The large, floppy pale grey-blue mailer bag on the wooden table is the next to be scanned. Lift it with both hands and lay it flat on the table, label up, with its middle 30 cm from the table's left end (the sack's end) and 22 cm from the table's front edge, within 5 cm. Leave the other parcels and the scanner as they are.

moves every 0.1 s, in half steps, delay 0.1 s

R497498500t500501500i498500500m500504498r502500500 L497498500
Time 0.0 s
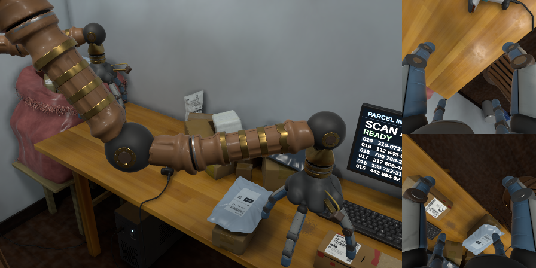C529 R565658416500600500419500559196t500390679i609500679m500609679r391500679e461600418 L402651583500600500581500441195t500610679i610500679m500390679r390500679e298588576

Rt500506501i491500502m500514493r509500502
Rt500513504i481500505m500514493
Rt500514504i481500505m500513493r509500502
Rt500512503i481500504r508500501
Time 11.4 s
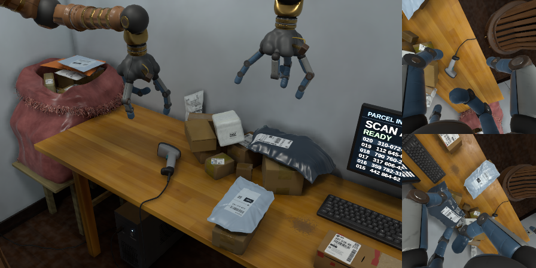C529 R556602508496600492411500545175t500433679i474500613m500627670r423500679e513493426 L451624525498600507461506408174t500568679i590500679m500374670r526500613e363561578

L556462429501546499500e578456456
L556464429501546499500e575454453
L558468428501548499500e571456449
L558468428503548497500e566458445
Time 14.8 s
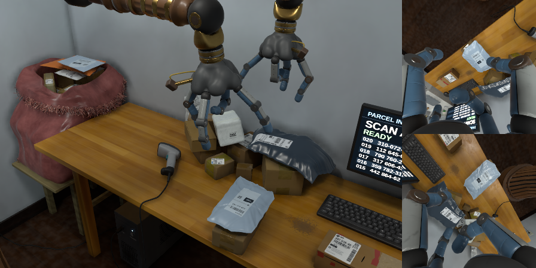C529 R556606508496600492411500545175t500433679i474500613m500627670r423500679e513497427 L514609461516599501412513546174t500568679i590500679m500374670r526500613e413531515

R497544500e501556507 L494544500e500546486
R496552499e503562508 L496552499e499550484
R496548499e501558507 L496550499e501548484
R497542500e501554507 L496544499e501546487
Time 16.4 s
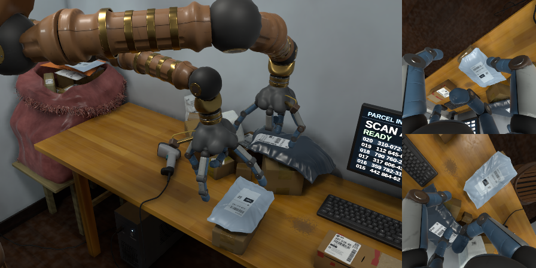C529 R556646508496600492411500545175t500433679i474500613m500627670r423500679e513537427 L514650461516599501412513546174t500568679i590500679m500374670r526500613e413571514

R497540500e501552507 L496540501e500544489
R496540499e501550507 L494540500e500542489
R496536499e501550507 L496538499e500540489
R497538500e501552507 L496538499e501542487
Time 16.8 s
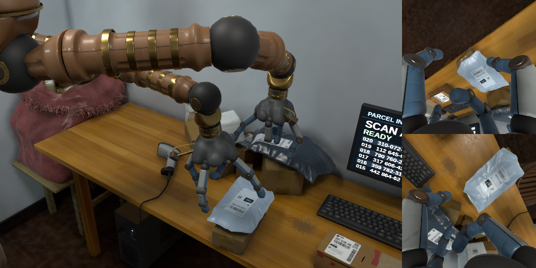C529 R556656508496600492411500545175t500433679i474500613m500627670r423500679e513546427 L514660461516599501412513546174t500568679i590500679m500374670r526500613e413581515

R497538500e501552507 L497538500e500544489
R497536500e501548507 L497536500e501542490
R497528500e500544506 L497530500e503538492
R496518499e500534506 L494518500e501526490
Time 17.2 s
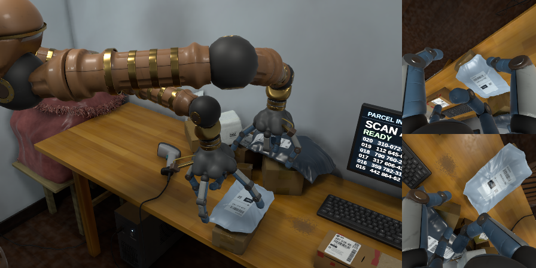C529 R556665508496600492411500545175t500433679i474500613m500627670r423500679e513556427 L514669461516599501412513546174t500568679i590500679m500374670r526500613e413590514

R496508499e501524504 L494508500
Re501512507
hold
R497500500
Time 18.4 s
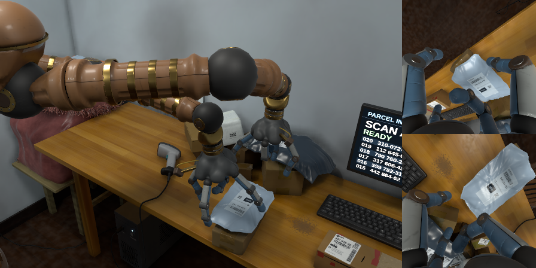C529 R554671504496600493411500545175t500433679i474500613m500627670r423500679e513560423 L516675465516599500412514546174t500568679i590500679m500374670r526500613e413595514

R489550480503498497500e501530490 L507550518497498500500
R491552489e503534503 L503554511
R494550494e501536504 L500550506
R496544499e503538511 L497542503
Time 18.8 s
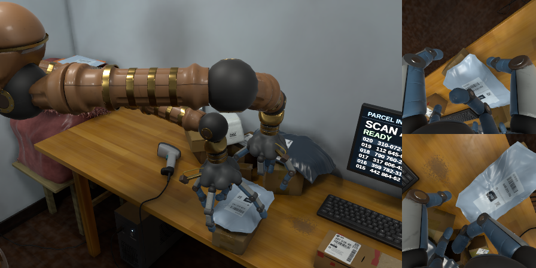C529 R552683500498600495410500544175t500433679i474500613m500627670r423500679e513565419 L519686469514599498412514545174t500568679i590500679m500374670r526500613e412600510

R496538499e503536511 L496538501
R497532500e503528511 L494532500
R497526500 L494524500
R497518500 L494520500
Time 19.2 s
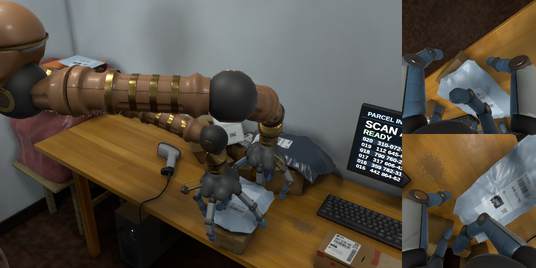C529 R552692499498600495411500545175t500433679i474500613m500627670r423500679e513571420 L519696470515599499412514545174t500568679i590500679m500374670r526500613e412604505

R497512500 L494512500
L493506499
hold
hold
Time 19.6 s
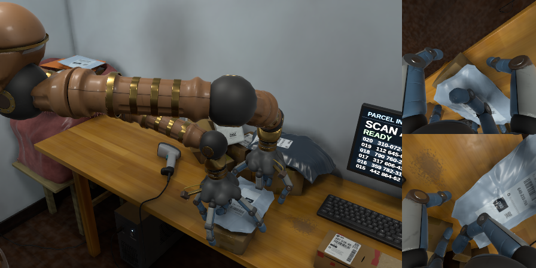C529 R552696500498600495410500545175t500433679i474500613m500627670r423500679e513573421 L519699470515599499412514545174t500568679i590500679m500374670r526500613e411605503

hold
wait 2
L493494501
hold
hold
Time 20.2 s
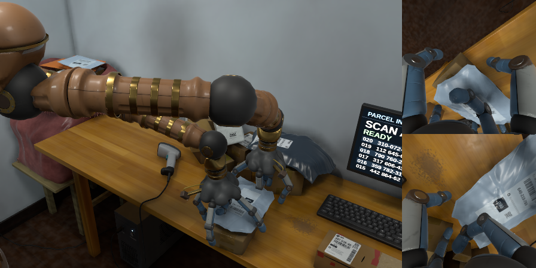C529 R552695500498600495410500545175t500433679i474500613m500627670r423500679e513573421 L519699470515599499412514545174t500568679i590500679m500374670r526500613e411605503

hold
Lt500480500m500512507
Lt500483502m500518508
Lt500482501m500518508
Lt500482499m500519507
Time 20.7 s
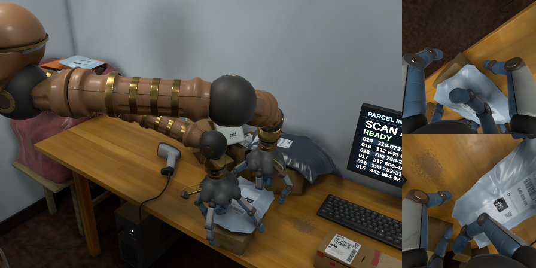C529 R552695500498600495410500545175t500433679i474500613m500627670r423500679e513573421 L519699470515599499412514545150t500553680i590500679m500383675r526500613e411605504

Lm500518505
Lm500515504
Lm500511502
Lm500509501
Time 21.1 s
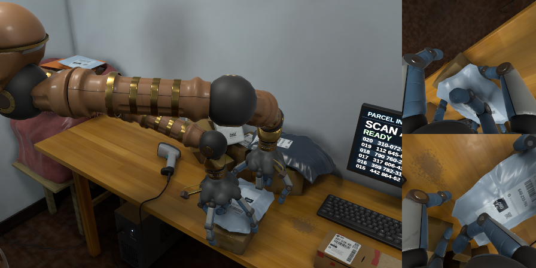C529 R552695500498600495410500545175t500433679i474500613m500627670r423500679e513573421 L519699470515599499412514545115t500536679i590500679m500402681r526500613e411605504

Lm500508501
Lm500509501
Lm500511501
Lm500511501
Rt500505500m500497502
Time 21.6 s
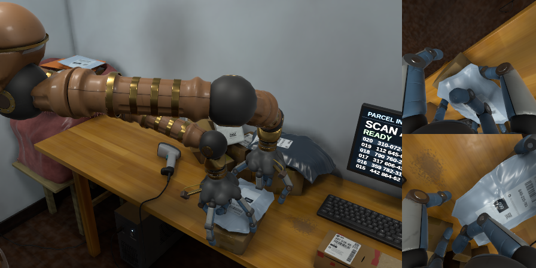C529 R552695500498600495410500545175t500433679i474500613m500627670r423500679e513573421 L519699470515599499412514545110t500536679i590500679m500407682r526500613e411605504

Rt500516503m500483508
Rt500513504m500482508
Rt500514502m500485506
Rt500519499m500489503
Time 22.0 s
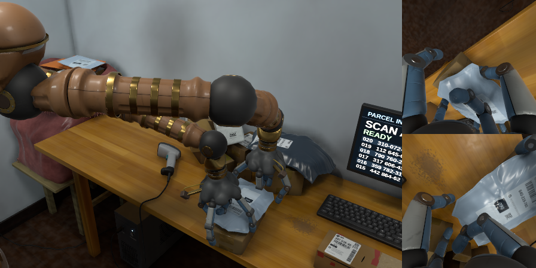C529 R552695500498600495410500545150t500445682i474500613m500614676r423500679e513573421 L519699470515599499412514545108t500536679i590500679m500409682r526500613e411605504

Rt500521498m500491502
Rt500520497m500491502
Rm500491501
Rm500492501
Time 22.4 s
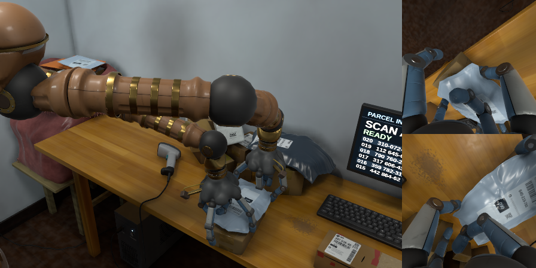C529 R552695500498600495410500545120t500466681i474500613m500605678r423500679e513573421 L519699470515599499412514545108t500536679i590500679m500409682r526500613e411605504

Rt500503499m500492501
Rm500491501
Rm500491501
Rm500491500
Rm500491500
Rm500492500 Lm500511501
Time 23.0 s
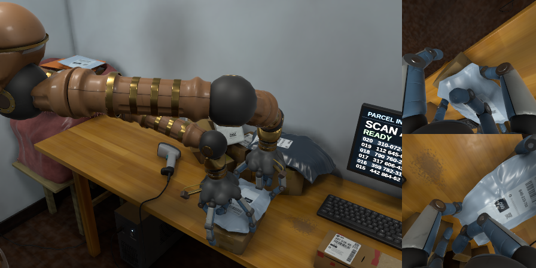C529 R552695500498600495410500545105t500471680i474500613m500595678r423500679e513573421 L519699470515599499412514545108t500536679i590500679m500409682r526500613e411605504

hold
hold
Rm500495501
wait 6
R497490500 L493490501
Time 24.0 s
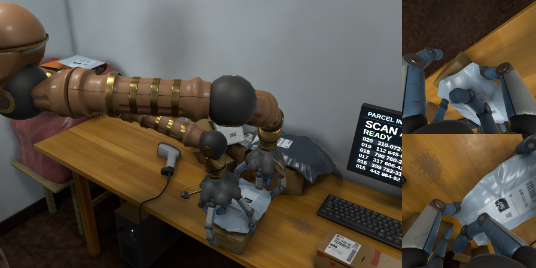C529 R552695500498600495411500545101t500471680i474500613m500592678r423500679e513573421 L519699470515599498412514545107t500536679i590500679m501410681r526500613e411605504

R497482500 L493482501
R496472499 L493472501
R496464499 L492464500m499507500
R496454501e500478497 L490454504e506476514
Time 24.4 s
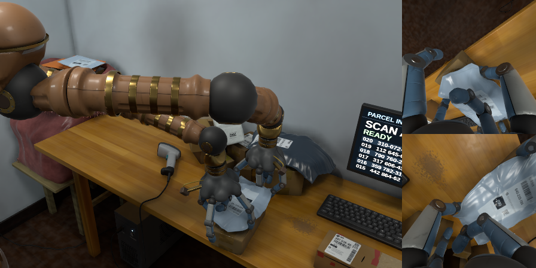C529 R552691500498600495411501545101t500471680i474500613m500591678r423500679e513571420 L519695470515599499412514545102t500536679i590500679m501415682r526500613e411604506

R493448504e499474499 L490446504
R490444504e499474499 L489442506
R489446506e499476501 L486448506
R487454507e499480504 L486454509
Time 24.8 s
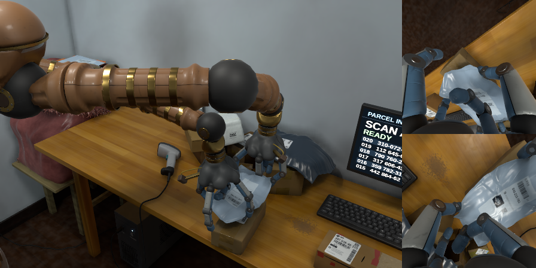C529 R551680500498600495411501545100t500471680i474500613m500591679r423500679e513564418 L517684471516599499412514545099t500536679i590500679m500418682r526500613e412599514

R487462507e499484504 L486462506
R490478504 L489480503499500501500
L496492501
R497498500
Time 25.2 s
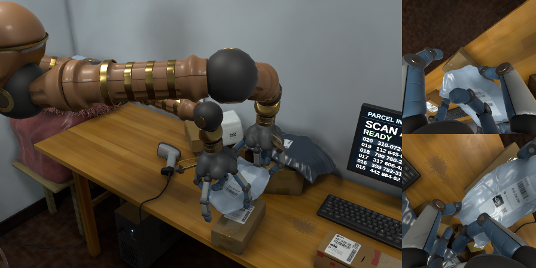C529 R549674502498600495411501545100t500471680i474500613m500591679r423500679e512559418 L516678472515599498412514545099t500536679i590500679m500418682r526500613e412597520

hold
L494496500
hold
hold
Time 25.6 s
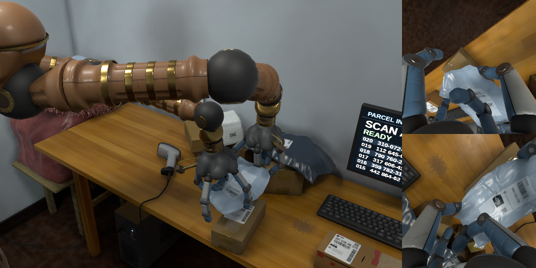C529 R549674502498600495411501545100t500471680i474500613m500590679r423500679e512559418 L516678472515599498412514545099t500536679i590500679m500418682r526500613e412597520

R496496501
hold
hold
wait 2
R483494509 L482494510
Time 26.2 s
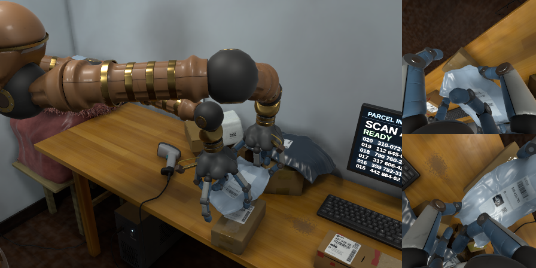C529 R549674502498600495410501545100t500471680i474500613m500590679r423500679e512559418 L516678472515599498412514545099t500536679i590500679m500418682r526500613e412597520

R466492520 L465492521
R452490531 L451492533
R445490536500502500500e502496524 L441492537500502500500
R438492540500504500500e502492533 L432492546499504501500
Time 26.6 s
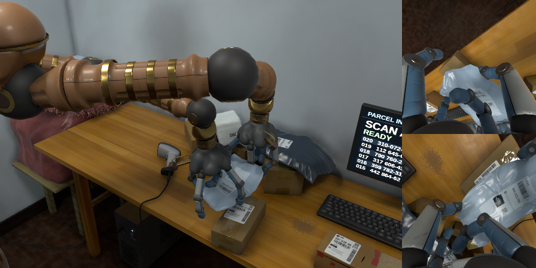C529 R543673506498600495411501545100t500471680i474500613m500590679r423500679e513558420 L510677476515599498412515545099t500536679i590500679m500418682r526500613e409599531

R432490546500506500500e502496535 L427490551500504503500
R427490551501506501500e502498538 L421490557500506503500e456508586
R422490553501506501500e502500544 L417492561500508503500e451508586
R425492553500508500500e500502548 L415494565500508503500e445510584
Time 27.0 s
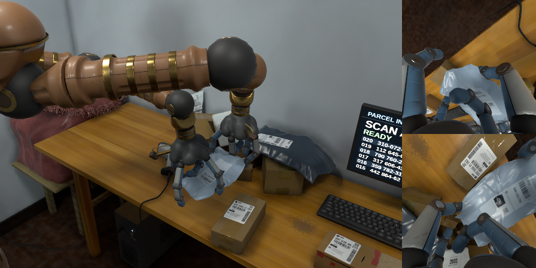C529 R528672516498600495412500548100t500471680i474500613m500590679r423500679e512555427 L494675487516599498414515548099t500536679i590500679m500418682r526500613e399601552

R427492554500510500500e500504551 L417492567501510504500e445506578
R428492553501512501500e499504552 L418492568501512504500e442506572
R429494551501512501500e497504554 L418494568500512506500e438504571
R429494551500512500500e496506555 L418494568500512506500e437500567
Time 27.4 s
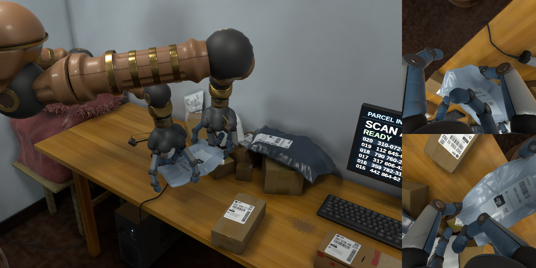C529 R512671528498600495417501555100t500471680i474500613m500590679r423500679e512554437 L476674502515599497418514555099t500536679i590500679m500418682r526500613e385603571

R431494553500512500500e495508557 L420494570501512504500e432500562
R432494551501512501500e493508558 L421494571501512504500e431498558
R432496551501514501500e490510558 L422494572503514506500e428496555
R434496550500514500500e489510559 L422496572503516506500e425496553
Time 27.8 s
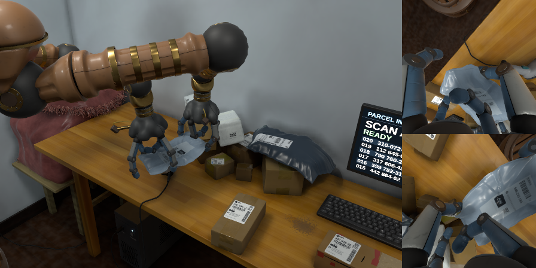C529 R497670540497600496422501563100t500471680i474500613m500590679r423500679e510553450 L458673518513599497423513563099t500536679i590500679m500418682r526500613e369603587

R434496550500514500500e488510561 L425496572501516504500e422492550
R434498550501516501500e485512561 L425496572503514503500e420488547
R434498550501516501500e482512561 L424496574504516504500e418486543
R435498548500518500500e480514562 L425496575503516506500e417486538
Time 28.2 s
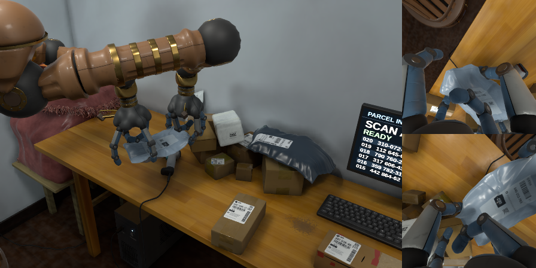C529 R482670551497600496430501572100t500471680i474500613m500590679r423500679e507554462 L441672534511599497431510572099t500536679i590500679m500418682r526500613e350602598

R437498550500518500500e479514561 L427498577503516506500e414484536
R437502550500518500500e476514561 L430500577503518503500e414484530
R437502547500518500500e475514559 L430498577503520503500e412484526
R437502547503518500500e473514558 L430500579504520504500e414480522
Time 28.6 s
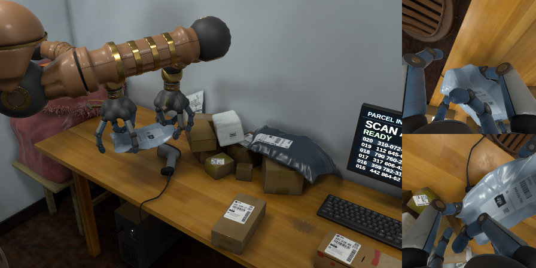C529 R468671562496600496441501581100t500471680i474500613m500590679r423500679e503556476 L425672551509600498442507581099t500536679i590500679m500418682r526500613e330598606

R437502547503520500500e471514558 L431500578504518504500e415478517
R437506547500520500500e468518561 L434502578503518503500e417480513
R438508548500520500500e466520560 L435504579503520503500e421480509
R438510548501522501500e465520558 L437506581503522503500e422482505
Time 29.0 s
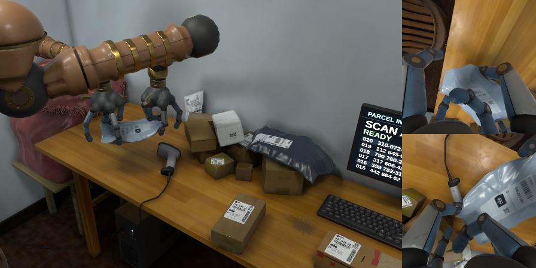C529 R454672573496600497454501589100t500471680i474500613m500590679r423500679e496558489 L410673569507600499455504589099t500536679i590500679m500418682r526500613e310594610

R439510547503522500500e462520555 L438510582504522501500e424484500
R439514547501522499500e459524555 L438514582504520501500e429484497
R439518547500522500500e456526555 L442516581504520501500
R441524548501520501500e454530555 L445522581503520500500
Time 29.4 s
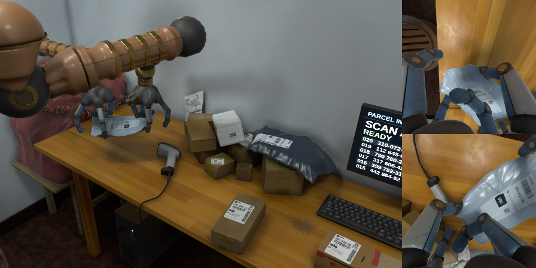C529 R441675585495600497471501596100t500471680i474500613m500590679r423500679e487561501 L396676588506600500471502596099t500536679i590500679m500418682r526500613e291590611

R442532550503518500500e449540557 L447530579501518501500
R446542551503512500500 L448540572501512501500
R454552550503506500500e444552551 L455550562501506499500e477510492
R465560541e448552544 L468558547e477530489
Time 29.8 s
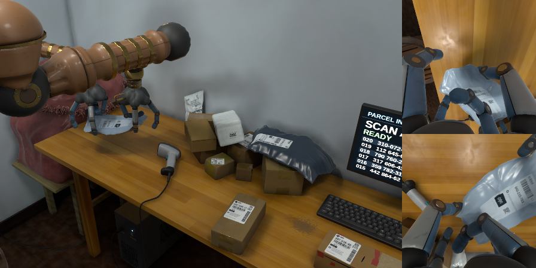C529 R427683597495600498484501599100t500471680i474500613m500590679r423500679e476569513 L383683606505600500484501599099t500536679i590500679m500418682r526500613e278589608

R476562530e455556534 L476560533503500500500
R487562518503500500500e466556523 L486562517
R494556509e475546514 L493556510
R500548500 L497548503
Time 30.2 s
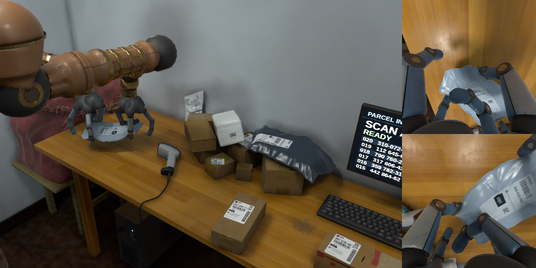C529 R421697604495600498485501599099t500471680i474500613m500590679r423500679e466580521 L378697614505600500485501599099t500536679i590500679m500418682r526500613e274596606

R500538497 L499536499
R500530497 L499528496
R501520499 L500520497
R501510496 L501508499
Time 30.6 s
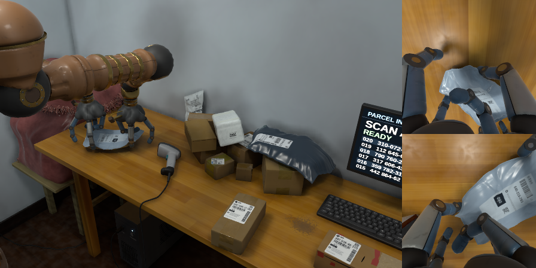C529 R421706605495600499485501599099t500471680i474500613m500590679r423500679e464587522 L377707615505600500485501599099t500536679i590500679m500418682r526500613e275601605

hold
L500498497
hold
hold
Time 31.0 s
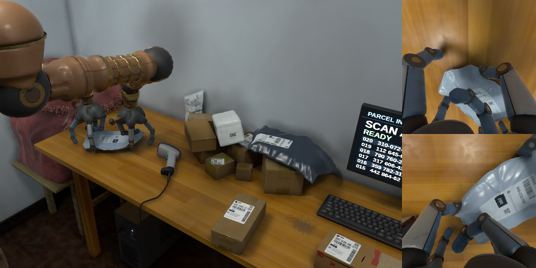C529 R421708605495600499485500599099t500471680i474500613m500590679r423500679e464588521 L377708615505600500485500599100t500536679i590500679m500417682r526500613e276602605

hold
L503498497
R503498494 L506498494
hold
L503498497
hold
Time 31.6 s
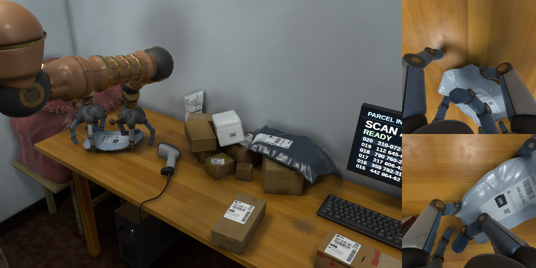C529 R421708605495600499485500599099t500471680i474500613m500590679r423500679e464588521 L378708615505600500485500599100t500537679i590500679m500417682r526500613e276603605

hold
hold
Lt500517500m500486498
Lm500481497
Lt500518500m500481496
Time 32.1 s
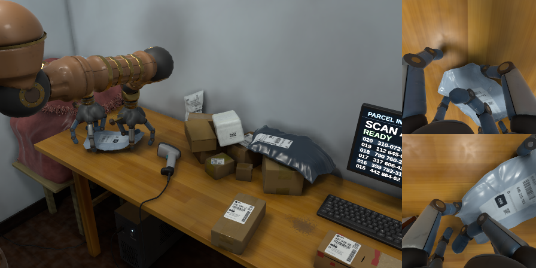C529 R421708605495600499485500599099t500471680i474500613m500590679r423500679e464588521 L378708615505600500485500599117t500546680i590500679m501409681r526500613e276603605

Lt500517500m499481495
Lm500482494
Lt500508499m500485495
Lm500488495
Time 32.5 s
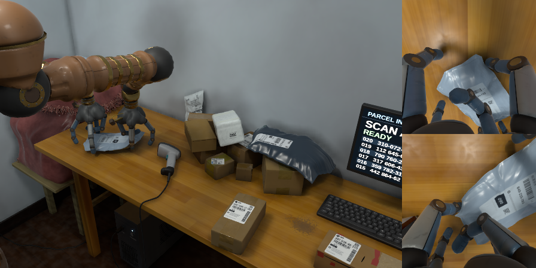C529 R421708605495600499485500599099t500471680i474500613m500590679r423500679e464588521 L378708615505600500485500599160t500566680i590500679m500386675r526500613e276603605

Lm500491497
Lm500493497
hold
hold
Rt500487498m500504501
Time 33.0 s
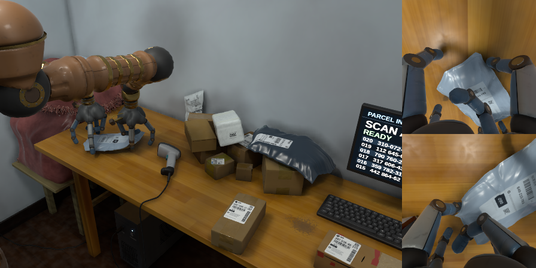C529 R421708605495600499485500599099t500471680i474500613m500590679r423500679e464588521 L378708615505600500485500599174t500567679i590500679m500374670r526500613e276603605

Rt500487499m500518496
Rt500485499m500518495
Rt500480501m500517495
Rt500479500m500510497
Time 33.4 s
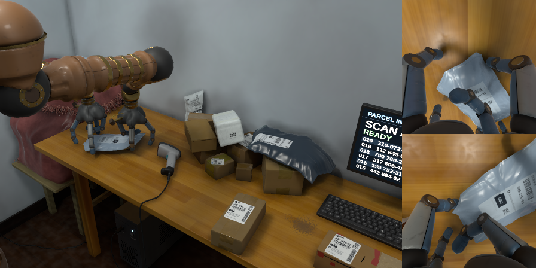C529 R421708605495600499485500599131t500455679i474500613m500606675r423500679e464588521 L378708615505600500485500599174t500567679i590500679m500374670r526500613e276603605

Rt500481500m500507499
Rm500506499
Rm500506499
Rm500506498
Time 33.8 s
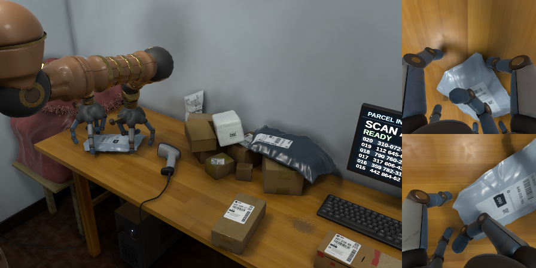C529 R421708605495600499485500599165t500433679i474500613m500618673r423500679e464588521 L378708615505600500485500599174t500567679i590500679m500374670r526500613e276603605

Rm500506498
Rm500506498
Rm500505498
R503496497m500503499 L500496497
R501484496 L500482497
R500468497e500482503 L500466497
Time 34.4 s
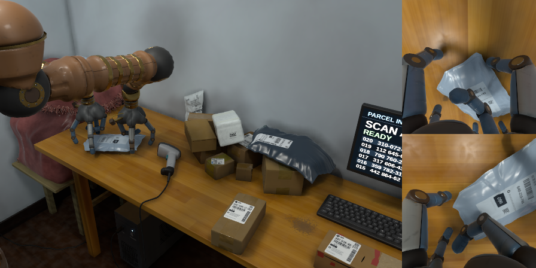C529 R422707605495600499485500599173t500433679i474500613m500626670r423500679e464588521 L378708615505600500485500599174t500567679i590500679m500374670r526500613e276603605

R500450497e503470503 L499452496
R501438496e508464497 L494440494
R503426492 L487426490
R506418489 L480418486
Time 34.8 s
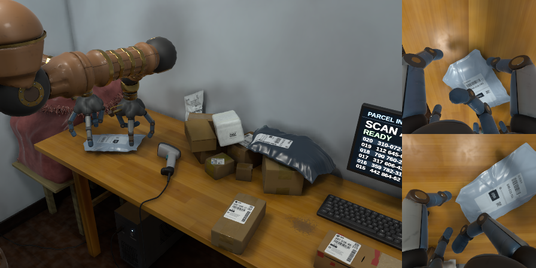C529 R422696604495600499485500599174t500433679i474500613m500626670r423500679e467580520 L377696614505600501485500599174t500567679i590500679m500374670r526500613e274597606

R507420484e517454491 L472420480
R508426483 L465426476e462458496
R510440482 L459440473e465460493
R511454480 L459454473e460470489
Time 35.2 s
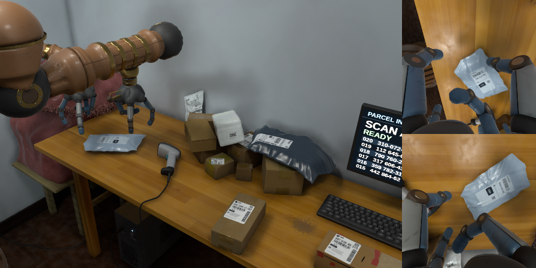C529 R423679601495600500485499599174t500433679i474500613m500626670r423500679e472568517 L370679610506600501485500599174t500567679i590500679m500374670r526500613e266587605

R510468482 L463470475e469482489
R508478486 L469478480
R507490490 L482488487
R503496494
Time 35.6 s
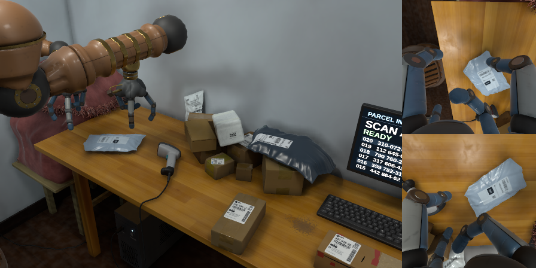C529 R425673598495600499485500599174t500433679i474500613m500626670r423500679e475563514 L362673605506600501485500599174t500567679i590500679m500374670r526500613e257581602

hold
hold
hold
hold
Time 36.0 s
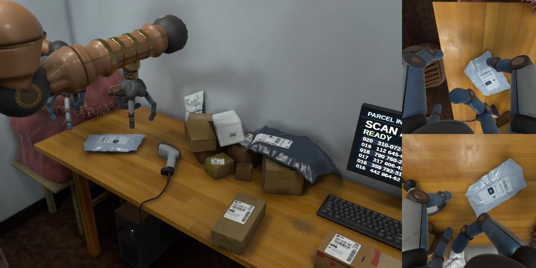C529 R425673598495600499485500599174t500433679i474500613m500626670r423500679e476563513 L362673605505600501485500599174t500567679i590500679m500374670r526500613e256581602

hold
hold
hold
L500498497
